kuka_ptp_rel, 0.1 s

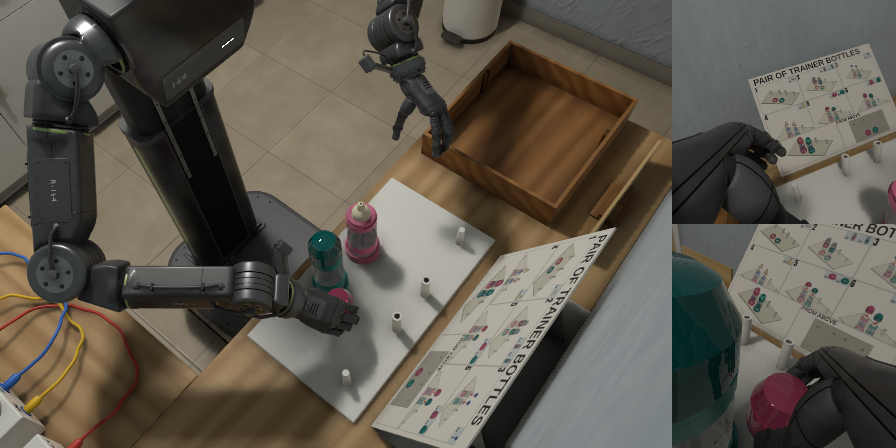R joints 33 45 -52 97 57 -43 32, 526 -133 67, -10 42 -90, 97 25 0, 46, tips 15 11 105, 17 70 105, 3 70 105, -11 66 102, -23 66 92. L joints 88 67 -106 131 29 -44 103, 484 151 220, 16 -46 -87, -99 -6 -14, 74, tips 13 4 104, 18 -82 105, 3 -82 105, -11 -82 102, -24 -83 89. Torso joints 799. Base. Camera 863 -430 1074, -38 36 -85, 76 65 -6

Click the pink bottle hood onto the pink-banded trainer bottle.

R: PTP_REL {A1 1.97, A2 1.07, A3 0.74, A4 2.54, A5 1.06, A6 -2.81, A7 1.70}
R: GRIP(31.2)
R: SET_ring({ring_x 0.3, ring_y -1.3, ring_z -0.2})
L: GRIP(74.0)
